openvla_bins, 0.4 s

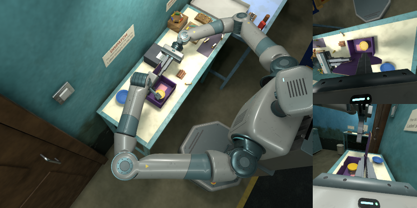R 14 -172 1234, -56 82 -10, -82 -54 18, 7. L -18 -73 1151, 18 8 98, -54 84 3, 0. Base. Camera 2083, 2 -35 -94

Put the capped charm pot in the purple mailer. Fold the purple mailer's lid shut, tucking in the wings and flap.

128 128 128 128 128 128 14 79 132 144 173 156 118 0 128 128 128
